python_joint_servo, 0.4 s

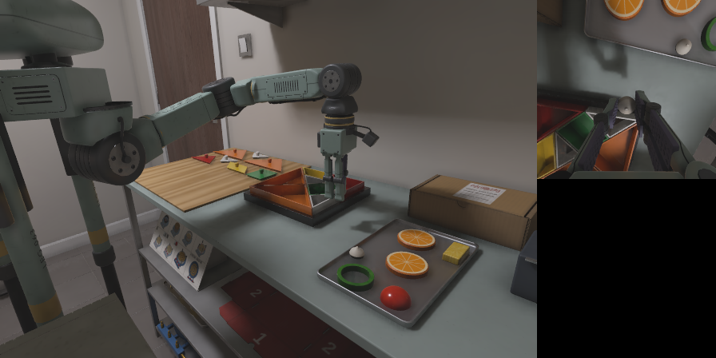R joints -51 103 83 102 75 94 -7, 720 -16 94, 0 -1 -100, -71 -70 0, 27. Torso joints 619. Base. Camera 470 -673 369, 12 94 -33, 99 -15 -6
arm.servo_j([-0.885, 1.798, 1.441, 1.774, 1.317, 1.645, -0.124])
arm.gripper.move(0.027)
torso.move(0.619)
base.move(0.000, 0.000, 0.000)

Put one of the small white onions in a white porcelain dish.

arm.servo_j([-1.058, 1.775, 1.430, 1.848, 1.328, 1.650, -0.023])
arm.gripper.move(0.026)
